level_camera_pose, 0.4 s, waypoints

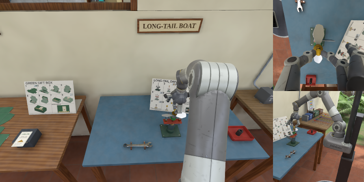R 275 674 631, 1 100 3, -4 -3 100, 12, tips 0 -19 175, 30 95 176, 0 16 177, -30 95 176. Base. Camera 928, 0 63 78, 100 0 0
R569669408501600503496497600012t500500500i500500500m500500500r500500500 B500500500

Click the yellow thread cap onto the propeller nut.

R568667408501600503495497600000
